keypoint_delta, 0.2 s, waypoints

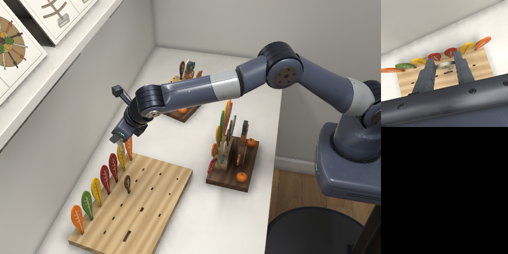R -218 804 841, -52 80 30, 39 -9 92, 33. Base. Camera 1096, 0 68 74, 100 0 0

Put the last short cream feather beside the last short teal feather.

R527451619516499539511491516 B500501500
